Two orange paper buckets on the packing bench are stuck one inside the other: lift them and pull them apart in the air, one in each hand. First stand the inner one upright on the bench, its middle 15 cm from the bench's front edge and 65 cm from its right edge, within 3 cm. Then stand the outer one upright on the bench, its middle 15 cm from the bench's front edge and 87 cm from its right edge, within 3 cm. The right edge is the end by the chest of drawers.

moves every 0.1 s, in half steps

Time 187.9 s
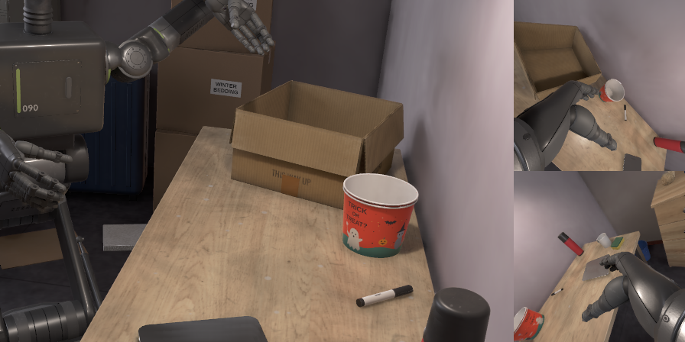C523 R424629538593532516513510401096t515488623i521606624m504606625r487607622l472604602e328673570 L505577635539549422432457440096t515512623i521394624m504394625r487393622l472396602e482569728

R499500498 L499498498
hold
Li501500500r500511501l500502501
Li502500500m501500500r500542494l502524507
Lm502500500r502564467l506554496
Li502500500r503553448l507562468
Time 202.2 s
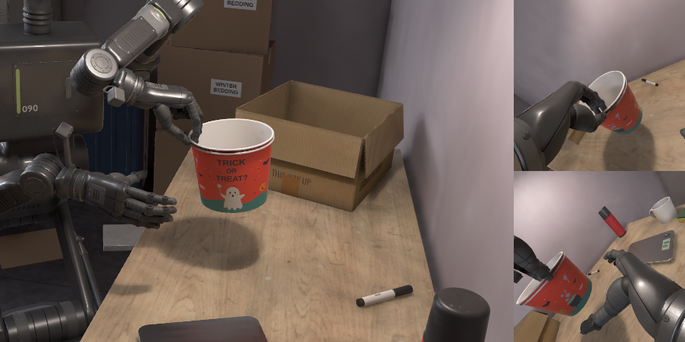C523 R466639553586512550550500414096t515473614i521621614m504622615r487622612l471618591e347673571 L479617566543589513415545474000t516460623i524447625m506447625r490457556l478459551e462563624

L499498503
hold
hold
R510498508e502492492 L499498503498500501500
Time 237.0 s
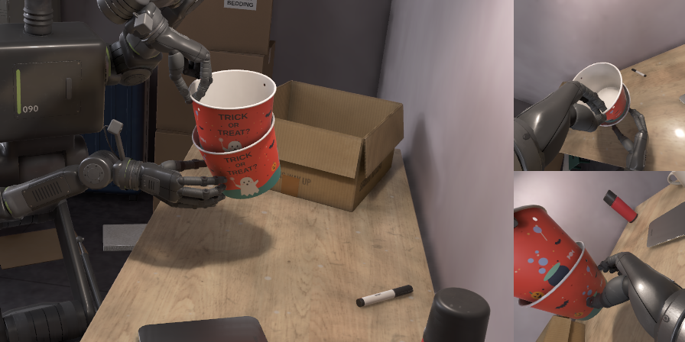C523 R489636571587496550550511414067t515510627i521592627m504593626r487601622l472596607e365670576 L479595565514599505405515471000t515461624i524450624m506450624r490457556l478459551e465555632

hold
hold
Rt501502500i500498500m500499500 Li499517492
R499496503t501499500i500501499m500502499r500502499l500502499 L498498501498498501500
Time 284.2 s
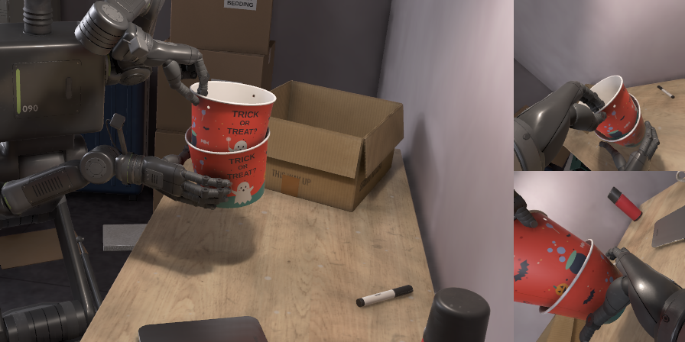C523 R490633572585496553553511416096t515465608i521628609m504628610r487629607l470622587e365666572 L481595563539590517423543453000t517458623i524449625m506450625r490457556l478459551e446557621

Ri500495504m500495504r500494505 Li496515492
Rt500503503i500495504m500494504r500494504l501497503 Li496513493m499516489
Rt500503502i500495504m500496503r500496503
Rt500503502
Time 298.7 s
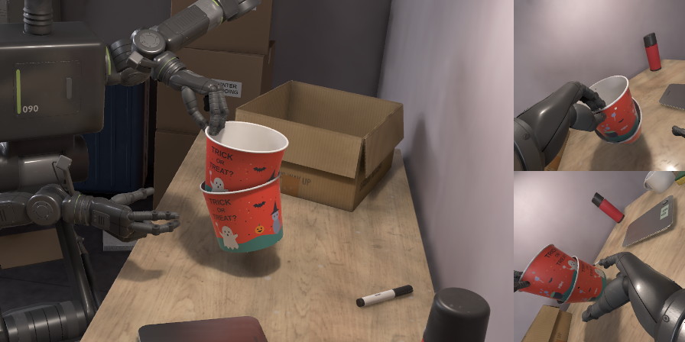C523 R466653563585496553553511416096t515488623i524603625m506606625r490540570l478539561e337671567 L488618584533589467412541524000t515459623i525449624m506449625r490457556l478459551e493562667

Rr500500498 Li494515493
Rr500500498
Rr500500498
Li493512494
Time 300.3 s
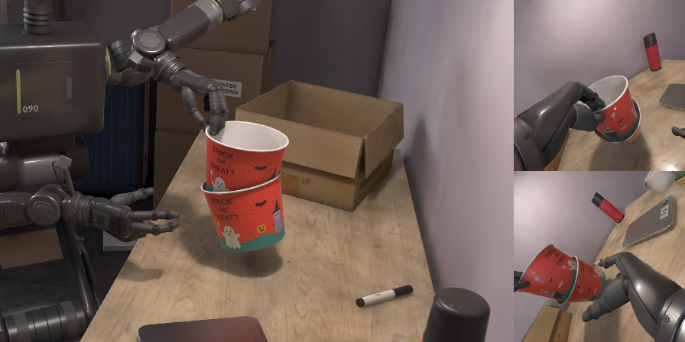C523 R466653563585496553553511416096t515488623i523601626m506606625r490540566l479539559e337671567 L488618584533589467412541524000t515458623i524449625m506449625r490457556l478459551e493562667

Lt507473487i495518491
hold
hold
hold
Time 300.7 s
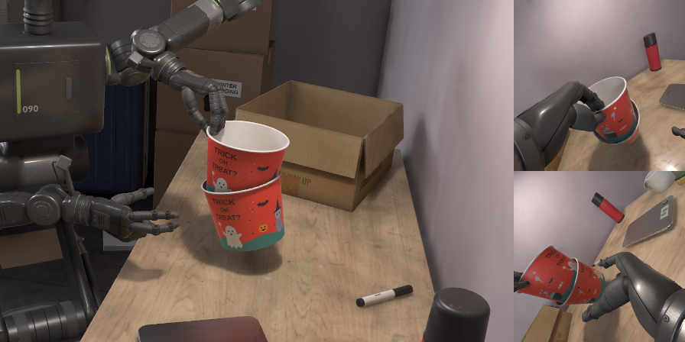C523 R466653563585496553553511416096t515488623i523601626m506606625r490540566l479539559e337671567 L488618584533589467412541524000t515459623i523449625m506450625r490457556l478459551e493562667

hold
hold
hold
hold
hold
hold
hold
hold
hold
hold
hold
Lt506474487
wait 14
Lt505474488i496518490
hold
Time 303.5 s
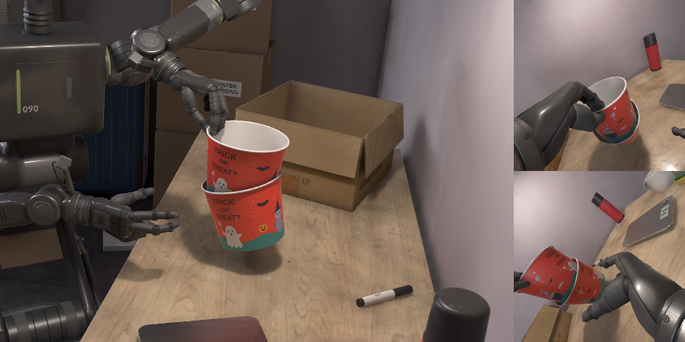C523 R466653563585496553553511416096t515488623i523601626m506606625r490540566l479539559e337671567 L488618584533589467412541524000t514459623i523449625m506450625r490457556l478459551e493562667

hold
hold
Li495516491
hold
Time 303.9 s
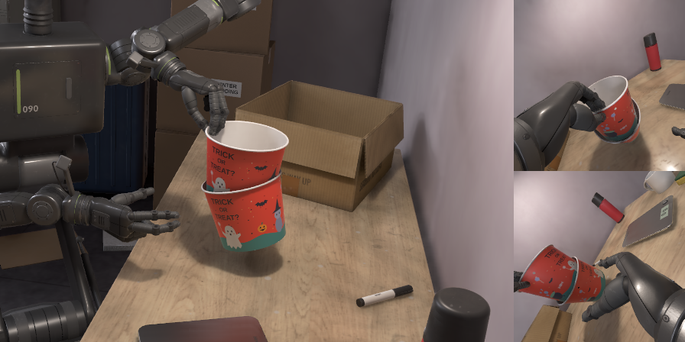C523 R466653563585496553553511416096t515488623i523601626m506606625r490540566l479539559e337671567 L488618584533589467412541524000t514459623i524449624m506450625r490457556l478459551e493562667

hold
hold
hold
hold
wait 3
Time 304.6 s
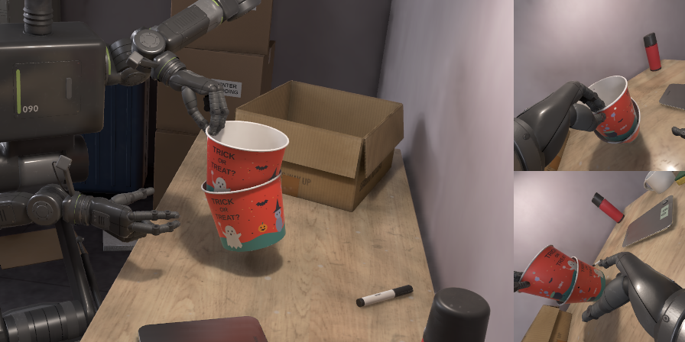C523 R466653563585496553553511416096t515488623i523601626m506606625r490540566l479539559e337671567 L488618584533589467412541524000t514459623i524449624m506450625r490457556l478459551e493562667

hold
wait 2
R500496500496500501500t500510501i500498499m500494500 L497508502
R501496502488498501500t500515501i500492499m500489500 L497520502
R505494504479496502500t500516501i500491500m500487500 L498530501
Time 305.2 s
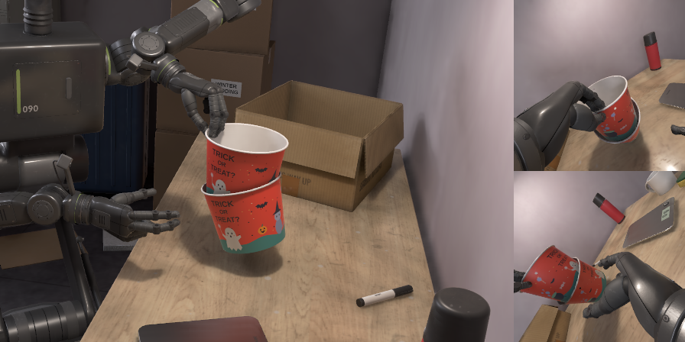C523 R467653563584498554554508416088t515496624i523598626m506601625r490540566l479539559e337670566 L488620584533589467412541524000t514459623i524449624m506450625r490457556l478459551e494563667

R508494504472496504500t500513500i501489500m500488500 L498530501
R509490503467494505500t500513500i501487500m500488500 L498528501
R511490505463492505500t500514500m500488500 L497520502
R511490505463492505500t500513500i500489500m500488500 L498516501m499518487
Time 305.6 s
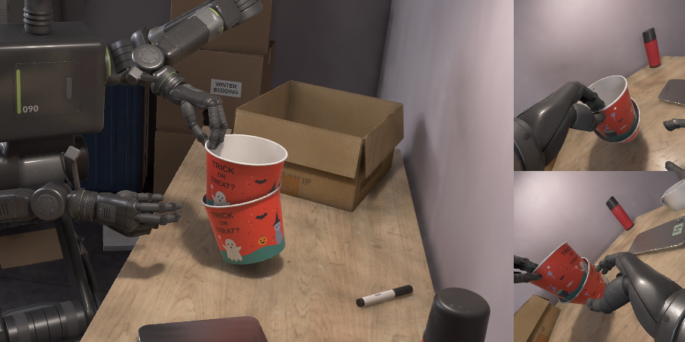C523 R469652563582513556557491418057t515513624i524583625m506585625r490540566l479539559e339663560 L488626584533589467412541524000t514459623i524449624m506450625r490457556l478459551e495565664

R510490508463492505500t500511500i500488500m500488500 L498512501
R510490508463494505500t500509500i500488500m500488500 L500510500
R510490508460494505500t500508500i500488500m500488500 L502508499
R511492509461492507500t500509500i500488500m500488500 L508506497
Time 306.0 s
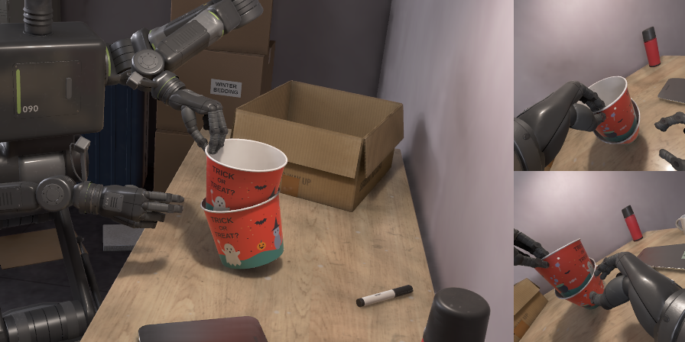C523 R471651565578531554562472426030t515525624i524569625m506570625r490540566l479539559e341656555 L488628583533588467412542524000t514459623i524449624m506450625r490457556l478459551e495566663

R512490507461492507500t500508500i500495500m500493500 L511506495
R512490507463492505500t500503500i500495500m500495500 L513506494
R513490508462492504500t500503500m500497500e517468486 L513506494e509514499
R511490509462492504500t501506498i499494499m500496499r500500499e518468488 L514506496e513520501
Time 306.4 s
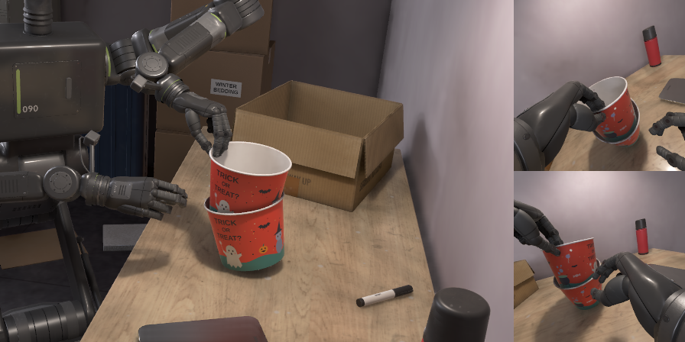C523 R474651566574548547567456440016t515531624i524562626m506562625r490540566l479539559e344647550 L491629582533589467412541524000t514459623i524449624m506450625r490457556l478459551e496568663

R511492509463494505500t500501500i500499500m500499500r500500499e519464485 L514506496e513522501
R511492509463494505500r501500500e519458485 L513506494e510516501
R512492511463492505500t500498501i500502500r500500501e520458487 L513504494e506512498
R511490509463492505500e521460491 L511502495
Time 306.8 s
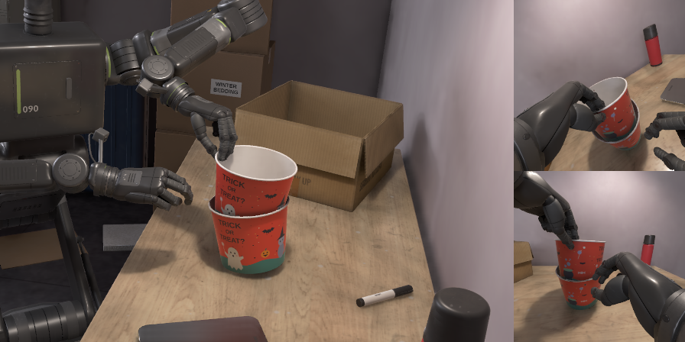C523 R476650567570562536571445457013t515533624i524560625m506561625r491540566l479539559e348639548 L494630581533589467412541524000t514459623i524449624m506450625r490457556l478459551e498571663

R511490509461492507500e520470494 L511504495
R511490509460492505500e521472496 L511504495
R511494509463492505500e521468496 L511504495
R511492509463494505500r500500499e520460494 L511502495
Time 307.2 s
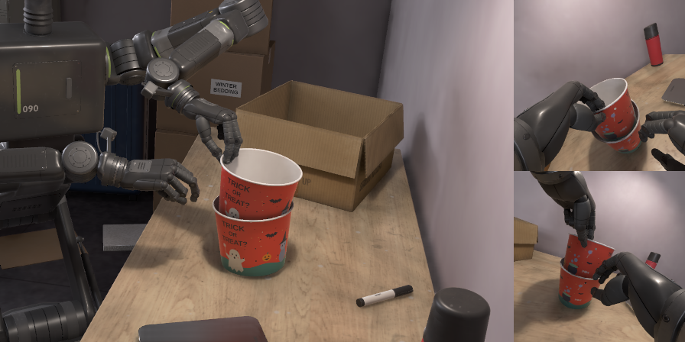C523 R479649568565573521576439477013t515533624i524561625m506561625r490540567l479539559e352633547 L497631580532589467412541524000t514459623i524449624m506450625r490457556l478459551e499572664

R509492511463494505500 L511500498
R509494511464494504500 L509500499
R508492509471494503500 L509498499e509518503
R504494507478496503500 L509498499e513522506
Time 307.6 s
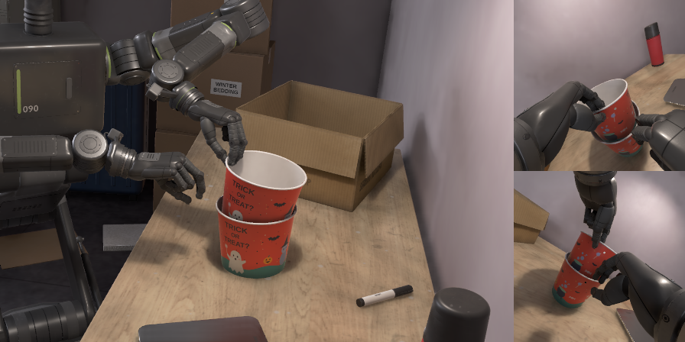C523 R481648570563578505578438496013t515532624i524561625m506561625r490540566l479539559e357626546 L499632579532589467412541524000t514459623i524449624m506450625r490457556l478459551e500574665

R502496503485496503500 L508498502e511520505
Le505508504
hold
hold
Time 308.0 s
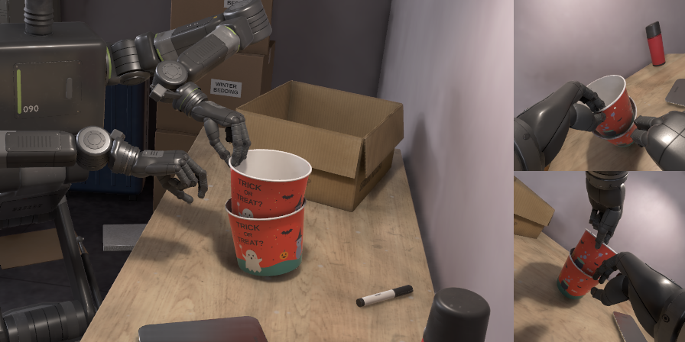C523 R482648570561579501579439502013t515533624i524561625m506561625r490540566l479539559e358623546 L501632579532589467412541524000t514459623i524449624m506450625r490457556l478459551e502576666

hold
hold
hold
hold
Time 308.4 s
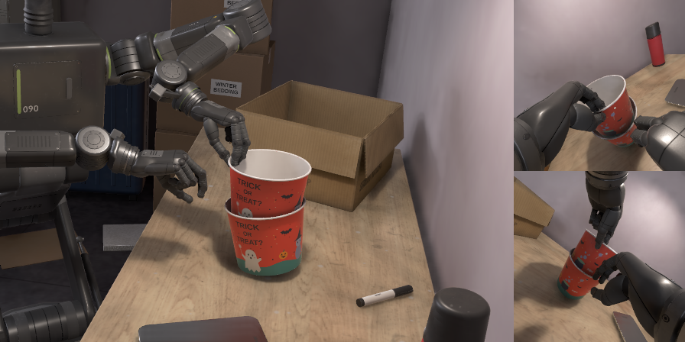C523 R482648570561579501579439501013t515533624i524561625m506561625r490540566l479539559e358623546 L500632579533589467412541524000t514459623i524449624m506450625r490457556l478459551e502576666

hold
hold
hold
hold
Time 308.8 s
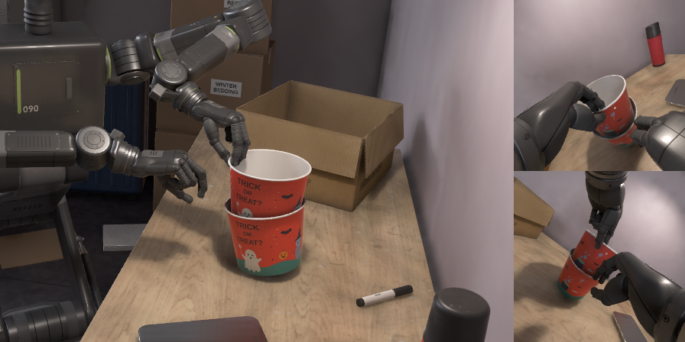C523 R482648570561579501579439501013t515533624i524561625m506561625r490540566l479539559e358623546 L500632579533589467412541524000t514459623i524449624m506450625r490457556l478459551e502576666

hold
hold
hold
hold
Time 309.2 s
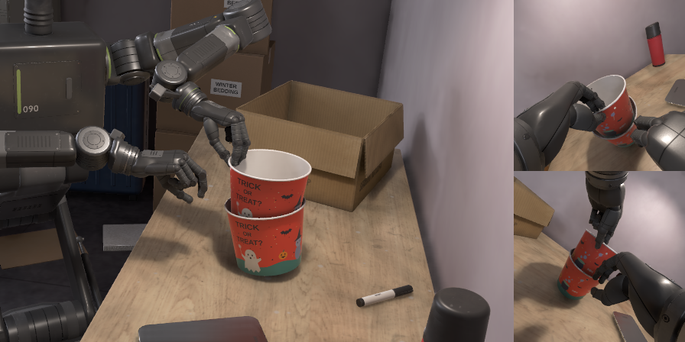C523 R482648570561579501579439501013t515533624i524561625m506561625r490540566l479539559e358623546 L501632579533589467412541524000t514459623i524449624m506450625r490457556l478459551e502576666

hold
hold
hold
hold
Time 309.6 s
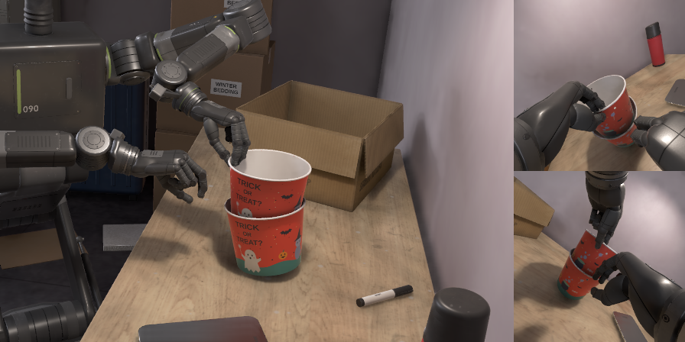C523 R482648570561579501579439501013t515533624i524561625m506561625r490540566l479539559e358623546 L501632579533589467412541524000t514459623i524449624m506450625r490457556l478459551e502576666

hold
hold
hold
hold
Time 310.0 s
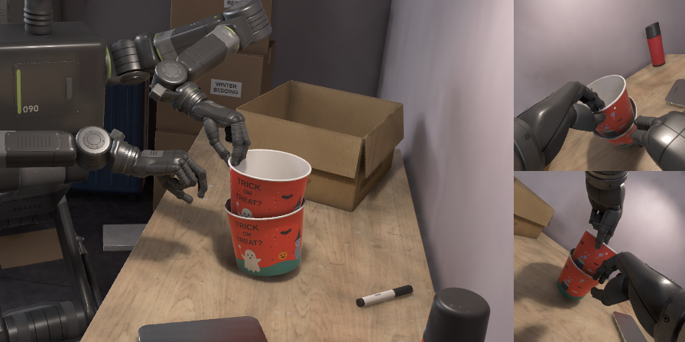C523 R482648570561579501579439501013t515533624i524561625m506561625r490540566l479539559e358623546 L500632579533589467412541524000t514459623i524449624m506450625r490457556l478459551e502576666

hold
hold
hold
hold
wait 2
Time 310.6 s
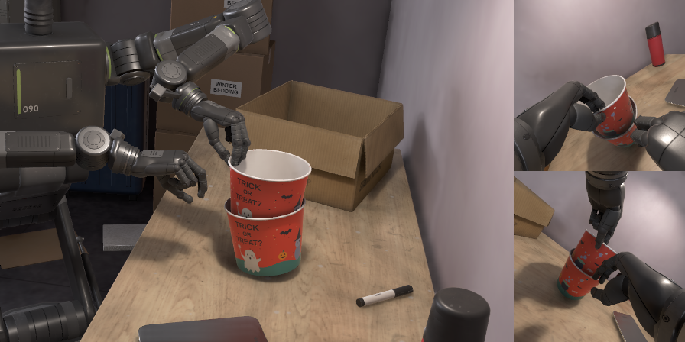C523 R482648570561579501579439501013t515533624i524561625m506561625r490540566l479539559e358623546 L500632579533589467412541524000t514459623i524449624m506450625r490457556l478459551e502576666

R508500504t500501500m500499500
R521502506497500499500m501500500
R532502508t501510497i499496499m500496498r500500499 L498498501
R534504508497500499500t500502500i500499500m500498500r500500501
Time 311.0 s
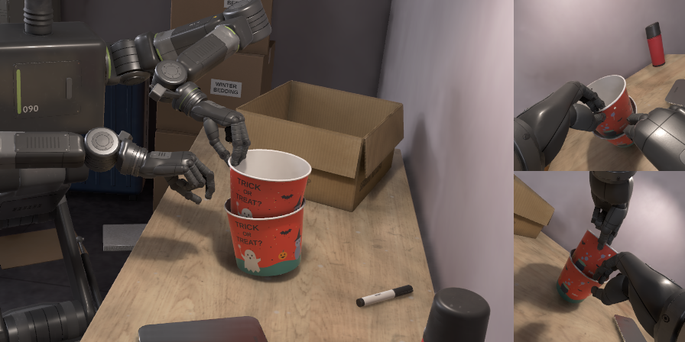C523 R487649571561579500579439502007t516537623i523559625m506559624r490540566l479539559e362623547 L501632579533589467412541524000t514459623i524449624m506450625r490457556l478459551e502576666

R535504510497502499500t500504499i500499500m500498500r500501500
R533504507496502498500t501514495i499494498m500493497r500500498l500501498
R526504507t499499500i500499500m500501500r499500500l500500501
R517504503t501509497i499495499m499495498r500500499l500500499
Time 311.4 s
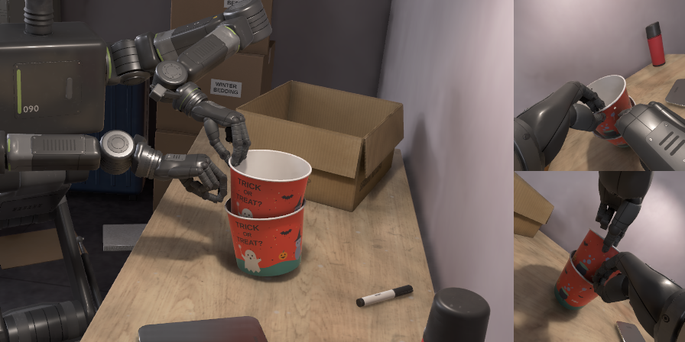C523 R494651572562578498578438503000t516543622i523556624m506556623r490540565l479539559e368625550 L501632579533589467412541524000t514459623i524449624m506450625r490457556l478459551e502576666

R511504502t499492503i501502501m500502502r500500501l500500501
R509504499t500501500i500499500m500499500 Li495518491m499517488
Rt501510496i499495498m500495498r500500498l500501498
R499498503t500496501i500501501m500502501r500500501l500500501
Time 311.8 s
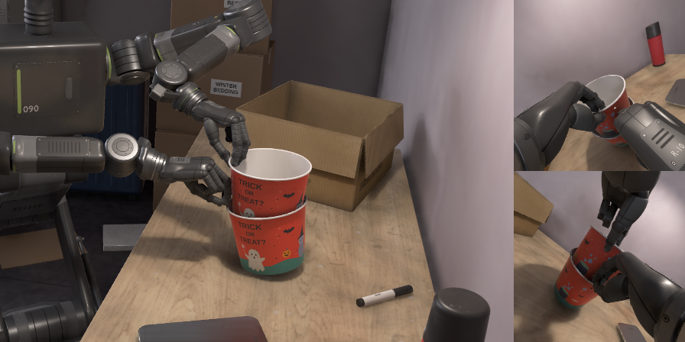C523 R495652572562578498578438503000t516545621i523555624m506553623r490540565l478540558e370626552 L501632579533589467412541524000t514459623i524449625m506450624r490457556l478459551e502576666

Ri501502501r500500501
Rt499492503m500505503l500500501
Rm500504502l501500501
hold
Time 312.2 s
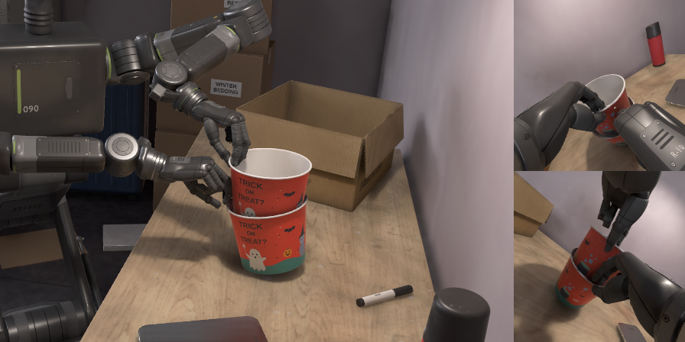C523 R495652572562578498578438503005t515537624i524557625m506558626r490540566l478539559e370626552 L501632579533589467412541524000t515459623i524449625m506450624r490457556l478459551e502576666

hold
Rm501501500
hold
R491496501m501500500
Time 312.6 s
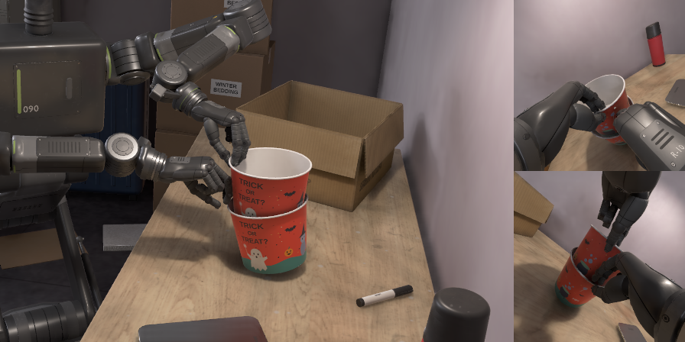C523 R495652572562578498578438503006t515537625i524557625m507559626r490540566l479539560e370626552 L501632579533589467412541524000t515459623i524449625m506450624r490457556l478459551e502576666

R481496501
R471494500m500499500
R467494498m499499499
R468494499501500502500 L497494499
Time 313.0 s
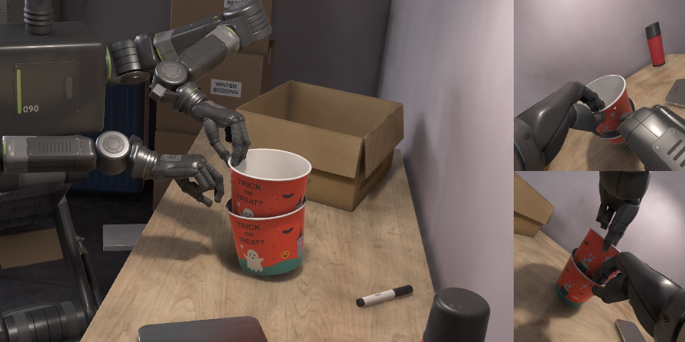C523 R490651572562578498578438503006t515537625i524557625m507558625r490540566l479539560e366626550 L501632579533589467412541524000t515459623i524449625m506450624r490457556l478459551e502576666

R471496500503502501500 L498488501
R477496501508504502500 L498484501
R484498498516508502500 L497482502
R492496498523512499500 L496482501
